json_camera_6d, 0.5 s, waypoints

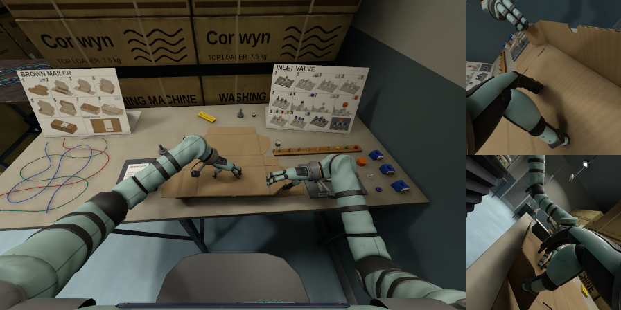R 157 106 599, -53 54 66, -85 -35 -39, 60, tips 14 3 104, 18 75 105, 4 76 106. L -25 88 689, 2 63 78, -100 3 1, 81, tips 13 8 103, 18 -89 104, 3 -90 105. Base. Head 0 49. Camera 1481, 0 -64 -77
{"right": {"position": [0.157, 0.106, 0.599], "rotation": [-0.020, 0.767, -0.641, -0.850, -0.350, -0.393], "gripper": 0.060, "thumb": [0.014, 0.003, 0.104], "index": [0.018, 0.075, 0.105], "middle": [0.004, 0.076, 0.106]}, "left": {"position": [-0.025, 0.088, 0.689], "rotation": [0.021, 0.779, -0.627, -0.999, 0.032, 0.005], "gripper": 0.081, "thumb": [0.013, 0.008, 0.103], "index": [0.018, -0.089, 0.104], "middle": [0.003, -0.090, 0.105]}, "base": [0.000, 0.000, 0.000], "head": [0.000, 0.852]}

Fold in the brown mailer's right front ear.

{"right": {"position": [0.090, 0.085, 0.605], "rotation": [-0.024, 0.770, -0.637, -0.851, -0.350, -0.391], "gripper": 0.060, "thumb": [0.012, 0.003, 0.104], "index": [0.018, 0.075, 0.105], "middle": [0.004, 0.076, 0.106]}, "left": {"position": [-0.027, 0.095, 0.696], "rotation": [0.016, 0.774, -0.634, -1.000, 0.012, -0.010], "gripper": 0.070, "thumb": [0.011, 0.005, 0.104], "index": [0.018, -0.089, 0.104], "middle": [0.005, -0.083, 0.108]}, "base": [0.000, 0.000, 0.000], "head": [0.000, 0.852]}
